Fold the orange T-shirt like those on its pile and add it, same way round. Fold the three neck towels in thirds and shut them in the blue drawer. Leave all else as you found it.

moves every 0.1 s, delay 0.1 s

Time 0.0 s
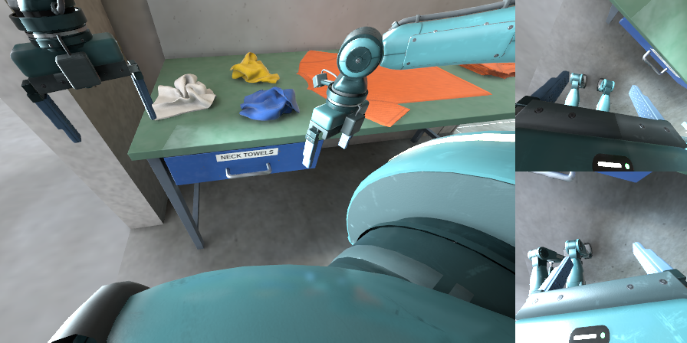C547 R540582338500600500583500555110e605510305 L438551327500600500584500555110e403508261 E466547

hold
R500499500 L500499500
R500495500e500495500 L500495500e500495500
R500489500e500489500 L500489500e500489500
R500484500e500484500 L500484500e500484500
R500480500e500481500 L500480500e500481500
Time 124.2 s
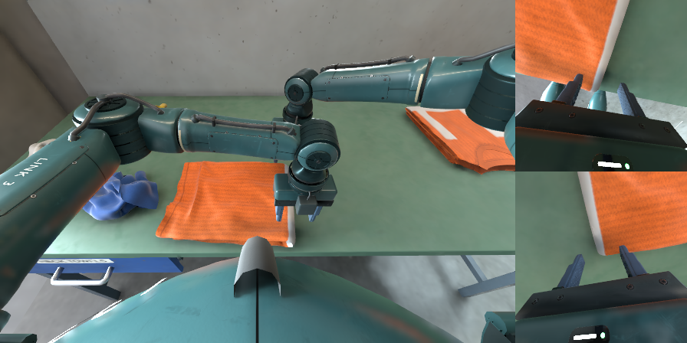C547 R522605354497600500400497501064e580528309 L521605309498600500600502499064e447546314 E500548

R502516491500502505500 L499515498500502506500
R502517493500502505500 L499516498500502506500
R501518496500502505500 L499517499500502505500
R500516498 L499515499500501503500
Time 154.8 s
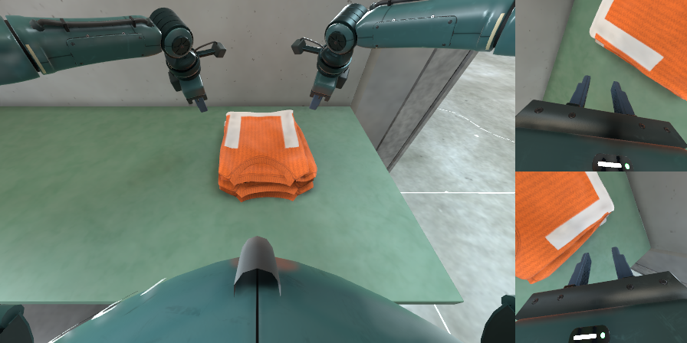C547 R543574381501590543534460585039e591509299 L458574382500590543533540415039e404520303 E500548

R526501461490508502505e526493481 L471501462490493498505
R526501462490507502500e525494480 L472501462490493499500
R528501461490507502500e526497479 L471501461490492499500
R528501462490507502500 L471501462490492498500
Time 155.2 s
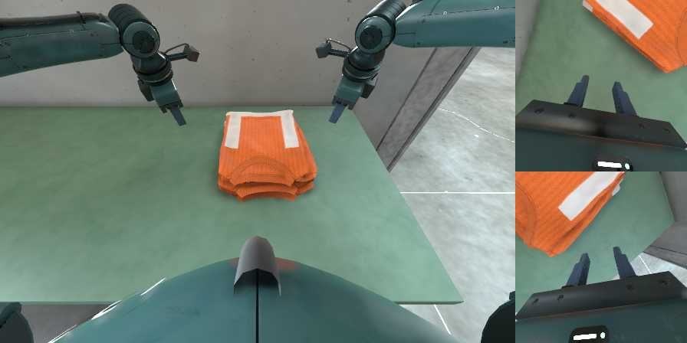C547 R553574366502595531544472585044e600507293 L447574368499595531542529414044e395519297 E500548

R528501461490508502500 L470501461490493498500e476499476
R528501462491507501500 L471501462490493499500
R530501462491507501500e527512475 L471501462490493499500
R530501463490507502500e527516474 L472501462491493499500
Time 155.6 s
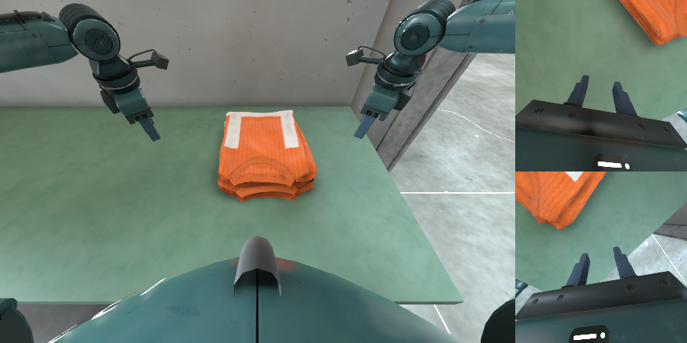C547 R566575347502599516555485582044e614510279 L433575350499599516553514416044e381520284 E500548

R529501464490506502500 L473500463491493499500
R526501469492505501500 L476500468492494499500
R522501474493505500506 L479500474493495499506
R517500481495504500500 L485500481495496499500
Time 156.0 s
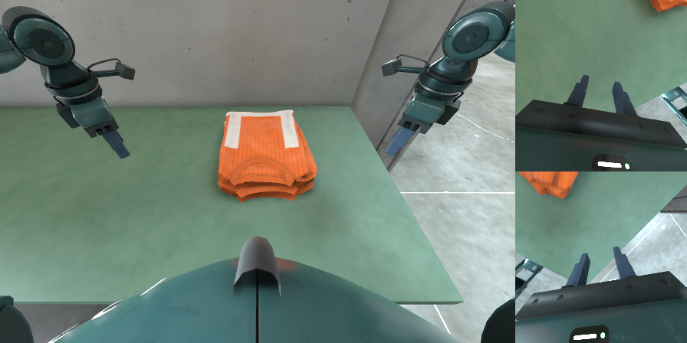C547 R578575333500600504562497578045e623515269 L421575335499600505561504421044e374523273 E500548

R512500487496503500500 L489501487496497499500
R506500494 L494500493
hold
R501500500500500500500 L500500500
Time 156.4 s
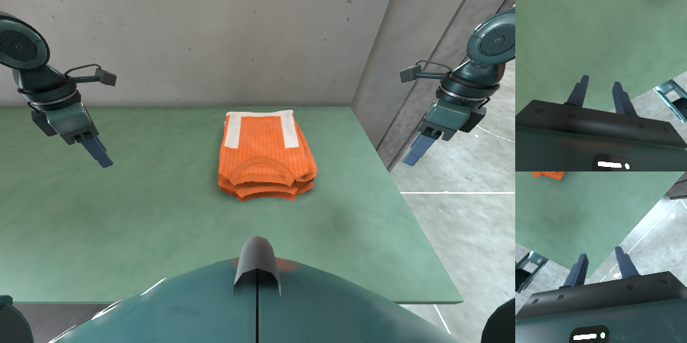C547 R582575328500600500565500576050e624517266 L417575330500600500563500423044e372524270 E500548

hold
R500500500
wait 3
B500501500
B500503500
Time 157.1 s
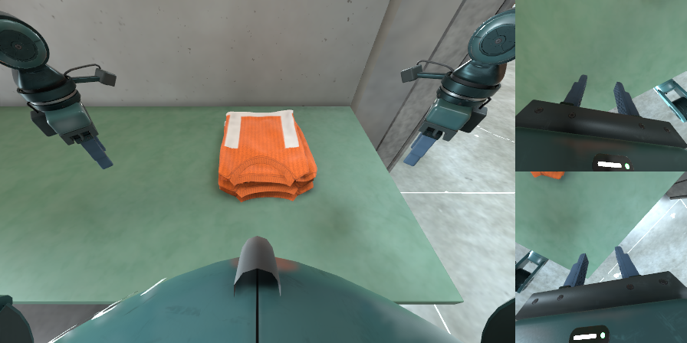C547 R582575328500600500565500576050e624517266 L417575330500600500563500423050e372524270 E500548

B500504500
B499505500
B499507500
B499508500
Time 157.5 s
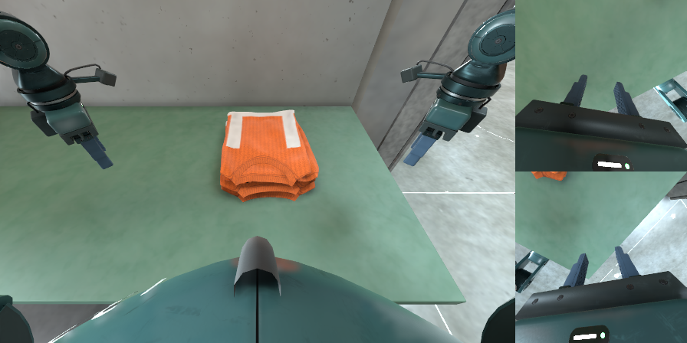C547 R582575328500600500565500576050e624517266 L417575330500600500563500423050e372524270 E500548

B499509500
B499510500
B499512500
B499513500
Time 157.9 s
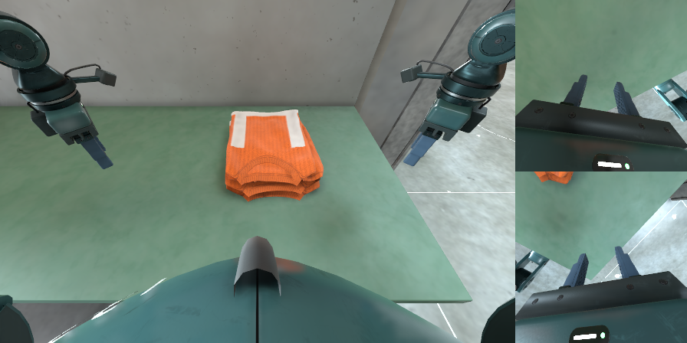C547 R582575328500600500565500576050e624517266 L417575330500600500563500423050e371524270 E500548

B499514500
B498515500
B498517500
B498518501
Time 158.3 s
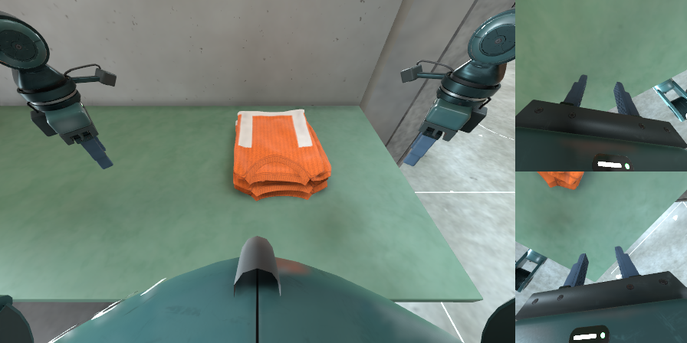C547 R582575328500600500565500576050e624517266 L417575330500600500563500423050e372524270 E500548

B498519501
B498520500
B498521500
B498522500
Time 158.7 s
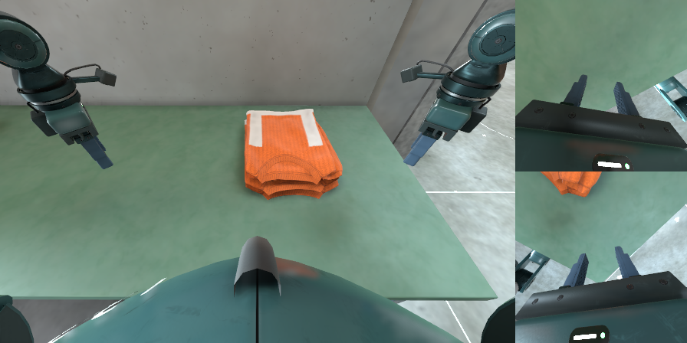C547 R582575328500600500565500576050e624517266 L417575330500600500563500423050e372524270 E500548

B498524500
B498525500
B498526500
B497527500
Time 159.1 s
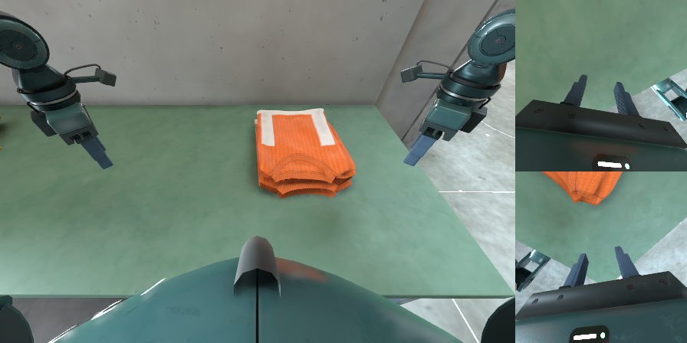C547 R582575328500600500565500576050e624517266 L417575330500600500563500423050e372524270 E500548

B497528500
B497528501
B497529501
B497530500
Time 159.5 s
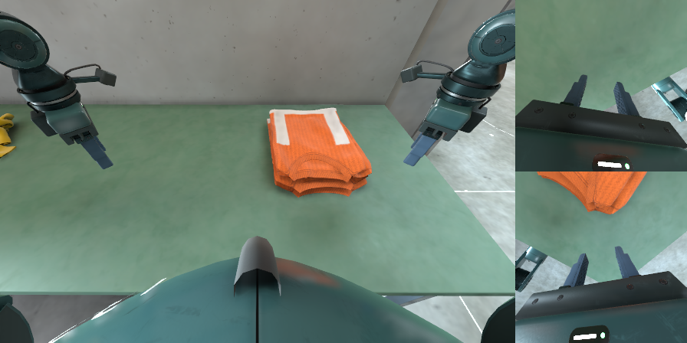C547 R582575328500600500565500576050e624517266 L417575330500600500563500423050e372524270 E500548

B497531500
B497532500
B497533500
B497534500
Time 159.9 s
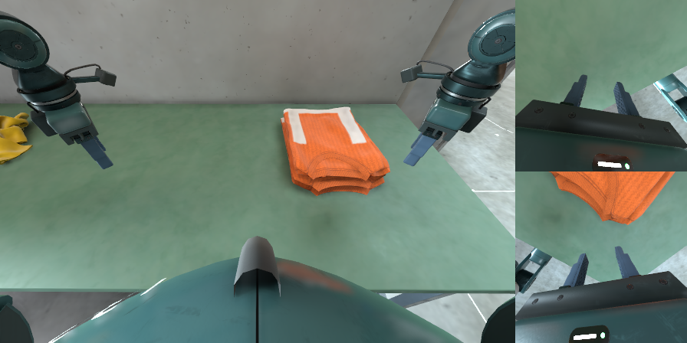C547 R582575328500600500565500576050e624517266 L417575330500600500563500423050e372524270 E500548

B497535500
B496535500
B496536501
B496537501
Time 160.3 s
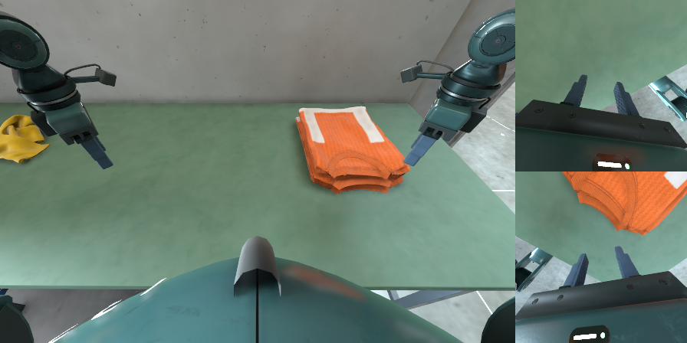C547 R582575328500600500565500576050e622517266 L417575330500600500563500423050e370524270 E500548

B497538500
B497537500
B496538500
B496539500
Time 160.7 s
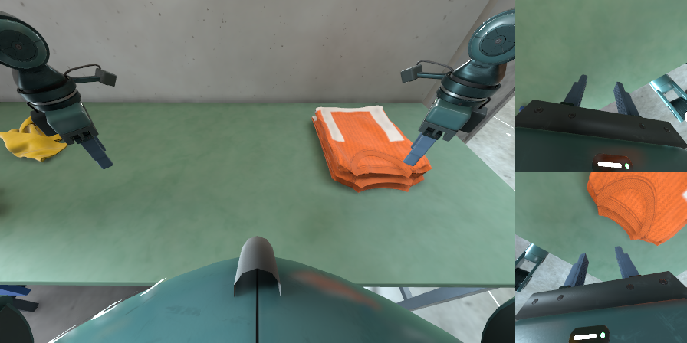C547 R582575328500600500565500576050e622517266 L417575330500600500563500423050e370524270 E500548

B496539500
B496539501
B496540501
B496541500
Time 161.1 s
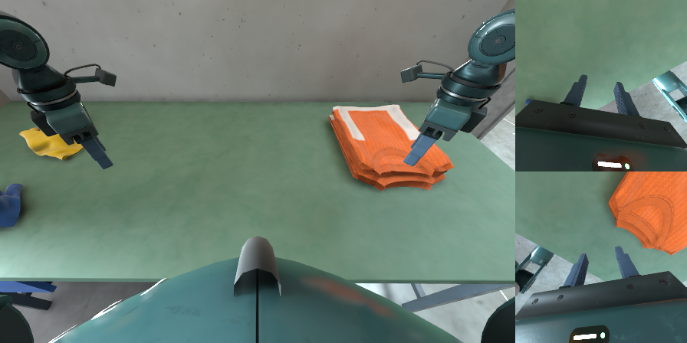C547 R582575328500600500565500576050e625517266 L417575330500600500563500423050e372524270 E500548

B496540500
B496540500
B496541500
B496541501
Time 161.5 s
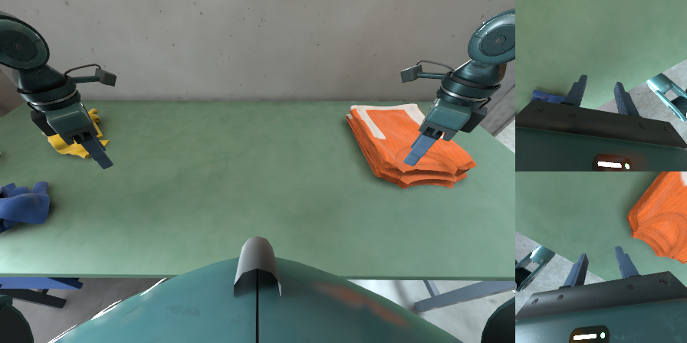C547 R582575328500600500565500576050e624517266 L417575330500600500563500423050e372524270 E500548

B496541501
B496541500
B496542500
B496542500
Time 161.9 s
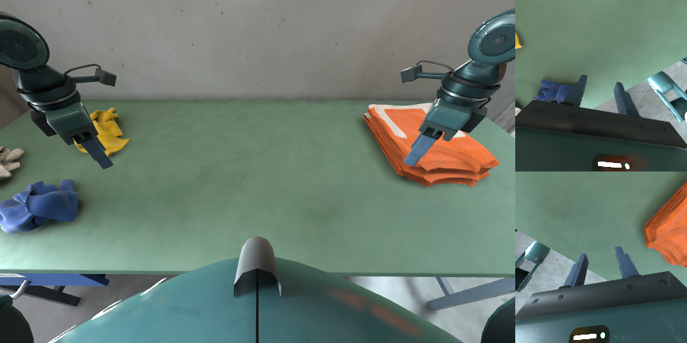C547 R582575328500600500565500576050e624517266 L417575330500600500563500423050e372524270 E500548

B496542500
B496541500
B496541501
B496541501
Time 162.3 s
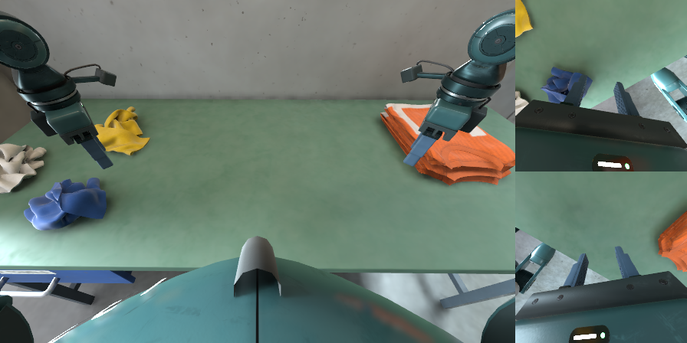C547 R582575328500600500565500576050e622517266 L417575330500600500563500423050e370524270 E500548

B496540500
B496540500
B496540500
B496541501
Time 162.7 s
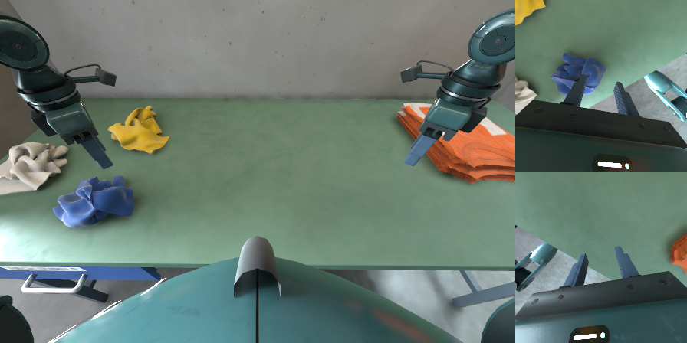C547 R582575328500600500565500576050e622517266 L417575330500600500563500423050e370524270 E500548

B496540501
B496539500
B497538500
B497538500
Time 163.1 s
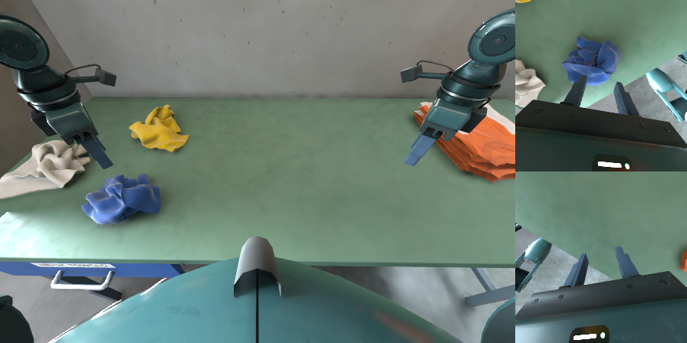C547 R582575328500600500565500576050e625517266 L417575330500600500563500423050e372524270 E500548

B496538500
B496537500
B496536501
B497535501
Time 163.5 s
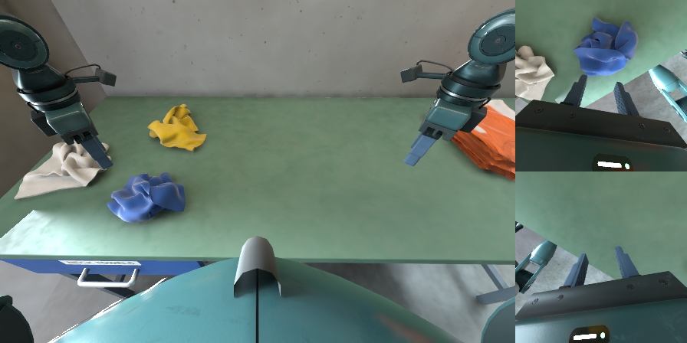C547 R582575328500600500565500576050e623517266 L417575330500600500563500423050e370524270 E500548

B497535500
B497534500
B496533500
B497532500
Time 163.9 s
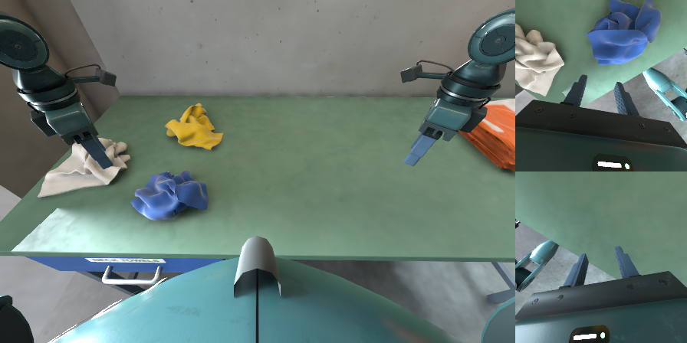C547 R582575328500600500565500576050e623517266 L417575330500600500563500423050e370524270 E500548

B497532500
B497531500
B497530500
B497529501
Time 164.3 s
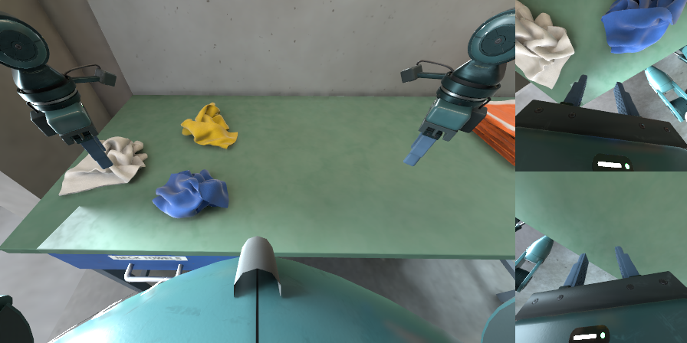C547 R582575328500600500565500576050e623517266 L417575330500600500563500423050e371524270 E500548

B497528501
B497527500
B498526500
B498524500
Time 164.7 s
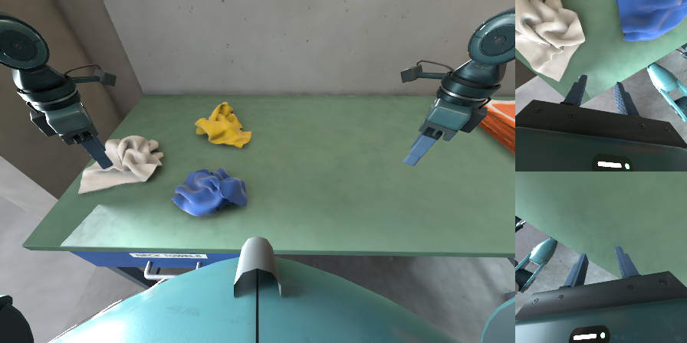C547 R582575328500600500565500576050e623517266 L417575330500600500563500423050e371524270 E500548

B498523500
B498523500
B498522500
B498521500
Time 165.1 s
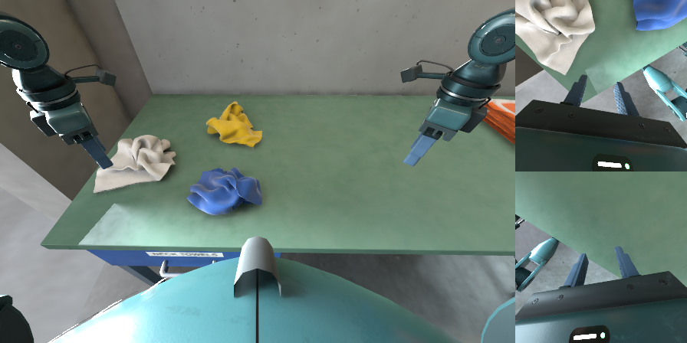C547 R582575328500600500565500576050e623517266 L417575330500600500563500423050e371524270 E500548

B498519500
B498518500
B498517501
B498516501
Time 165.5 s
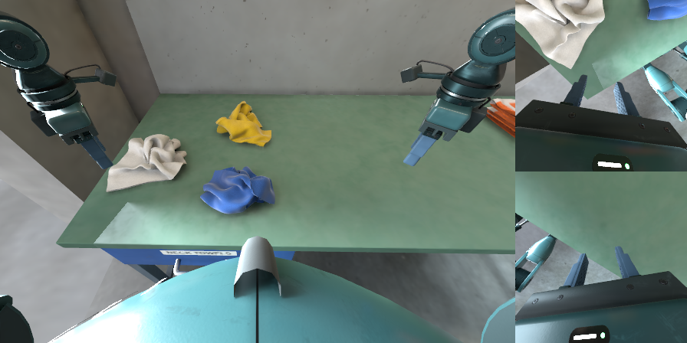C547 R582575328500600500565500576050e624517266 L417575330500600500563500423050e371524270 E500548

B499514500
B499513500
B499512500
B499511500
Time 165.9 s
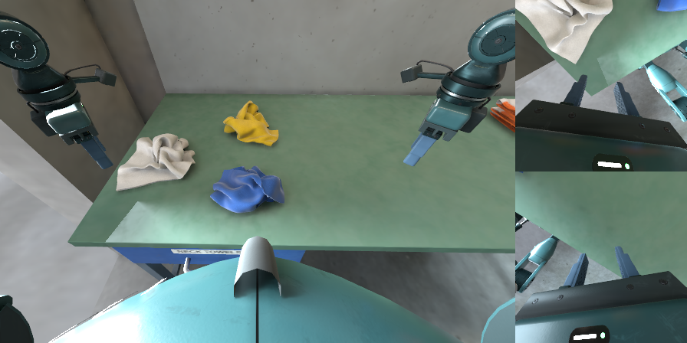C547 R582575328500600500565500576050e624517266 L417575330500600500563500423050e372524270 E500548

B499509500
B499508500
B499507500
B499506500
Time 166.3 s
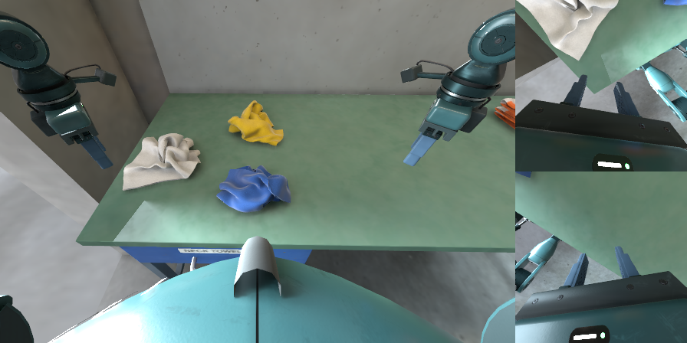C547 R582575328500600500565500576050e624517266 L417575330500600500563500423050e372524270 E500548

B500504500
B500503500
hold
hold
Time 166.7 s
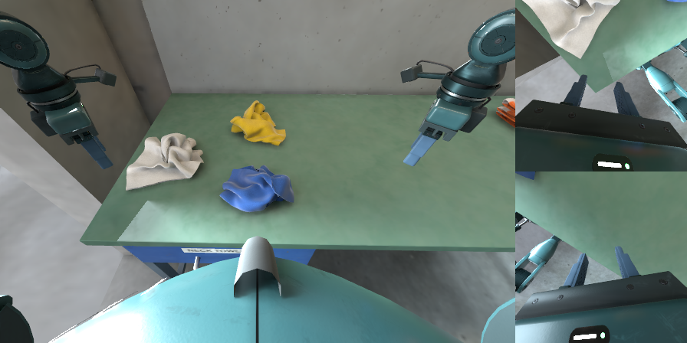C547 R582575328500600500565500576050e624517266 L417575330500600500563500423050e372524270 E500548

hold
hold
R495502500500498500500 L505502500500502500500
R489503500500496500500 L510504501500504500500
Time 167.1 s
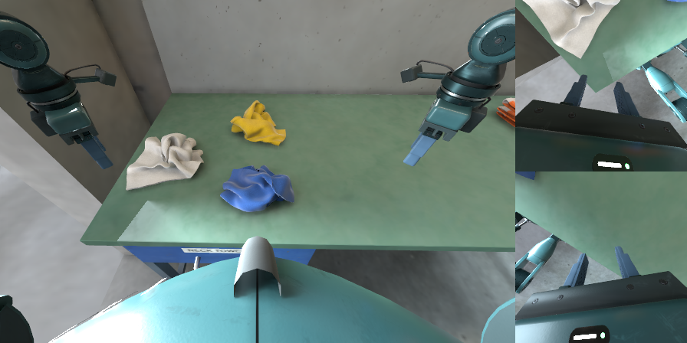C547 R582575328500600500565500576050e624517266 L417575330500600500563500423050e372524270 E500548

R482505501500494500500 L516505502500506500500
R477508501500492500506 L521507502500508500506
R471510500500490500500 L527509502500511500500
R466511501500488500500 L532511502500513500500
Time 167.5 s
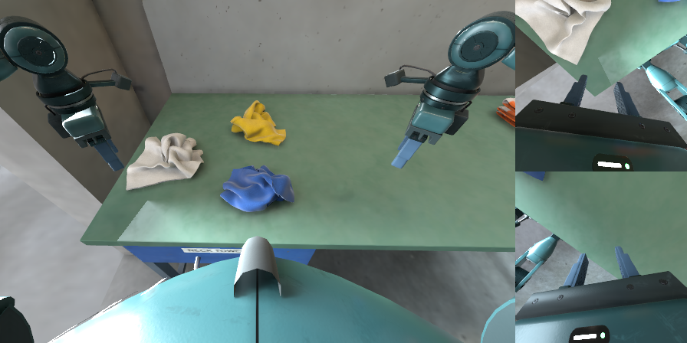C547 R574578328500600499557500582056e621515272 L425578331500600500555500416055e376524276 E500548

R464511501500487500500e483492522 L534512502500513500500
R463511501500487500506e482493522 L534512503500513500505
R463511500501487501500e481496522 L533511503500514499500e517496522
R463512500501487501500e479497523 L534511503500514499500
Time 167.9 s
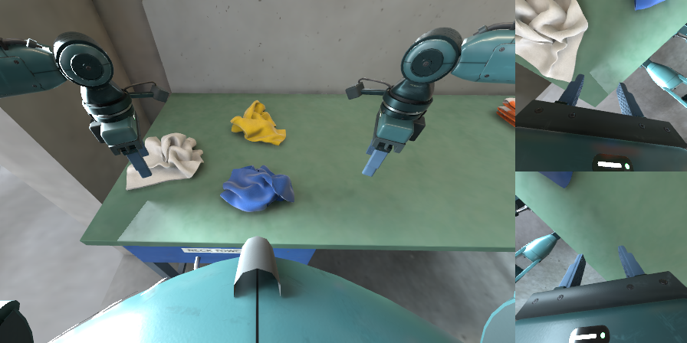C547 R560582329501600499542500591062e615513280 L438582331499600500539500408061e381523284 E500548

R464512501500488500500 L534511502500513500500
R464512501500488500500 L533512502500513500500
R463511501500487501500 L534511503500514499500
R464511501500487501500 L533511502500513499500
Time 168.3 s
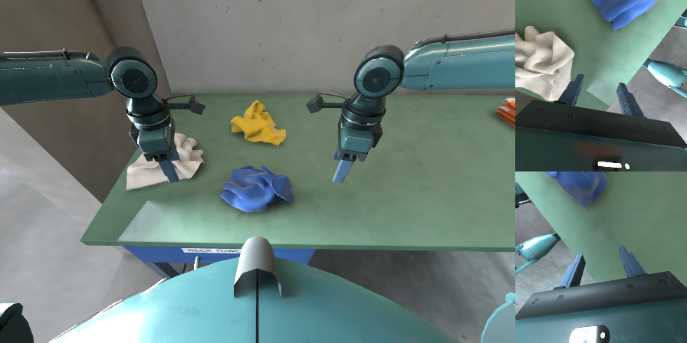C547 R542588329501600500522500598062e603513293 L455588332500600499517499401061e392523296 E500548

R469510500500489500500e476501518 L529510502501511500500
R475508500500491500508e479499513 L524508502501509500509
R480506500501493501500 L518505501500507500500
R486504500501495501500 L513504501500505500500
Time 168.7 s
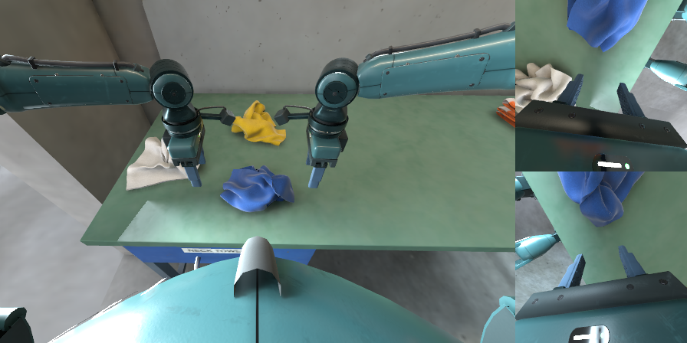C547 R529592329500600500506500600069e593513299 L467592333500600500501500400070e400525302 E500548

R493502500500498500500
L502501500500501499500
R500500500
L500500500500500500500
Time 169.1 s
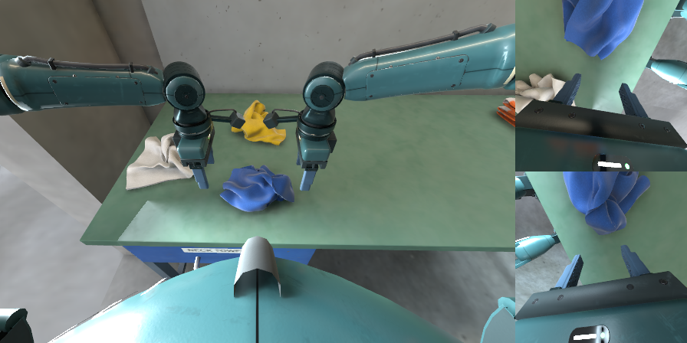C547 R527592329500600500503500600070e592514300 L469592333500600500497500400070e402525303 E500548

hold
hold
hold
R499502500500502500500 L499499500
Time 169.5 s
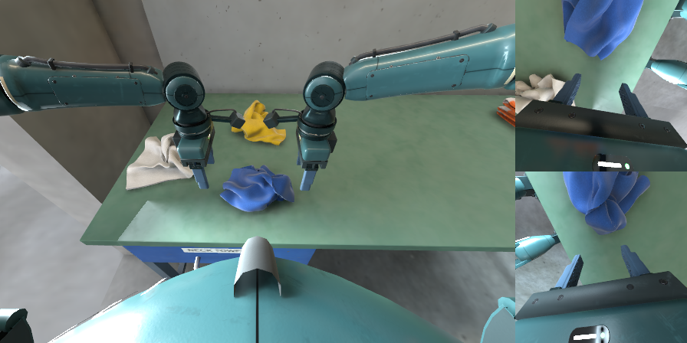C547 R527592329500600500503500600070e592514300 L469592333500600500497500400070e402525303 E500548

R499504500500505500500 L498499500500499500500
R498506500500507500500 L497498500e498495498
R497508501500509500500 L496497500500498500500
R497511501500513500500 L495496500500497500500
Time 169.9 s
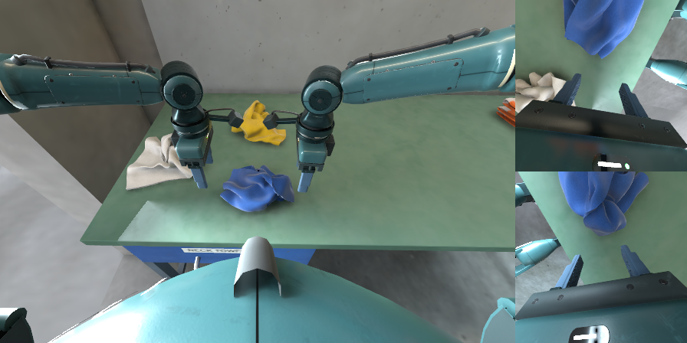C547 R526595329500600500513500599070e591515301 L468592334500600500499500400070e401524302 E500548

R497513501500515500500 L494497500500497500500
R496514500500515500500 L493496500500498500500
R496514500501515500500 L492496500500498500500
R497513501501516500500 L492495500500497500500
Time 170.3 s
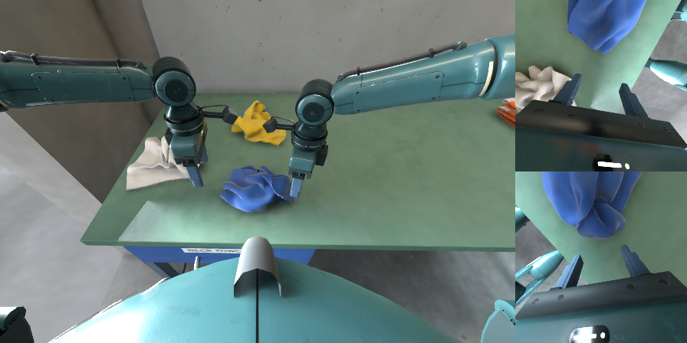C547 R524600329500600500533500595070e589516303 L466590333500600500502500400070e399523301 E500548

R498514501500515500500 L492495500500497500500
R498518500500511500500e494505504 L490494500500497500500
R498521500500507500500e493507505 L487493500500496500500
R498522501500505500500e494510505 L485493499500496500500
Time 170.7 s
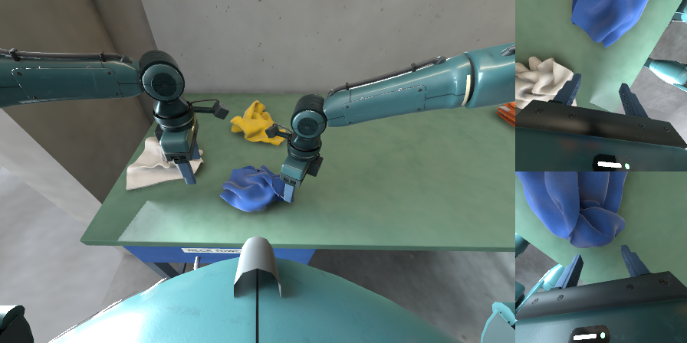C547 R523609330500600500551500586070e586520305 L461587334500600500508500400070e395523298 E500548

R498522501500504501500e494512505 L485493498500496500500
R499519501500504500500 L486493498500497500500
R500516501500503500500 L488494498500497500500
R500511501501502500500 L491496499
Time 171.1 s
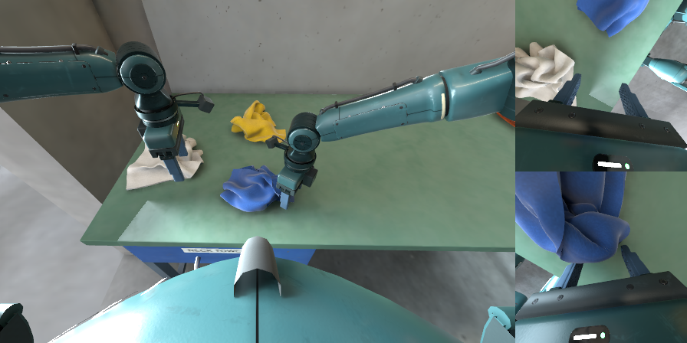C547 R523617330500600500556500583070e584524307 L454584333500600500513500401070e390522294 E500548

R500508500 L494497499500499501500
R499504500 L497498500500499501500
R500502500 L499500500
hold
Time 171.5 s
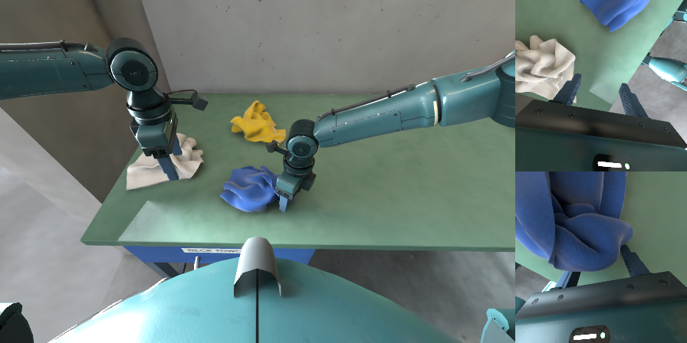C547 R522619330500600500557500582070e583526308 L453584333500600500515500401070e389522293 E500548

hold
R499500501500500500488
R497500502500500500476
hold
hold
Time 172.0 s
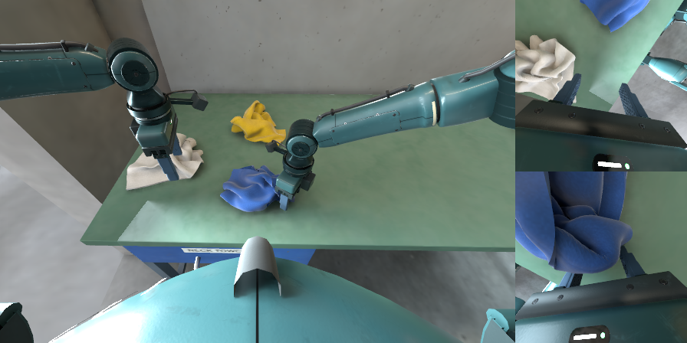C547 R522619331500600500557500582056e583526308 L453584333500600500515500401070e389522293 E500548

hold
R500499500500500500490
hold
hold
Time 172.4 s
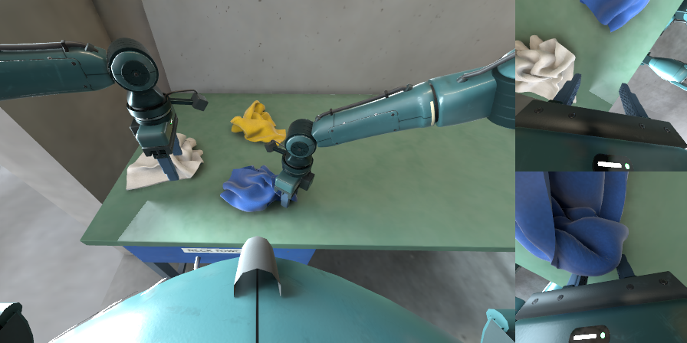C547 R522619331500600500557500582036e583526308 L453584333500600500515500401070e389522293 E500548

hold
R500500500500500500490
hold
hold
